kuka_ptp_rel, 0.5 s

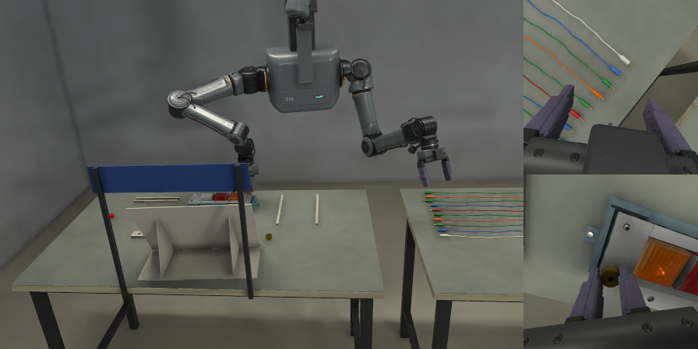R joints 77 67 -115 135 -65 -29 -48, 248 -288 66, 0 0 -100, 34 -94 0, 24. L joints 19 6 20 104 -4 -99 2, 553 435 187, 39 15 -91, 34 -94 0, 94. Torso joints 467. Base. Camera 2117 -220 958, -91 0 -40, 3 100 -7

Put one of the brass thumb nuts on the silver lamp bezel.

R: PTP_REL {A1 -0.44, A2 -0.44, A3 0.57, A4 0.00, A5 -0.75, A6 -0.15, A7 56.88}
R: GRIP(14.7)
L: PTP_REL {A1 0.01, A2 0.01, A3 0.02, A4 0.03, A5 0.00, A6 -0.05, A7 -0.02}
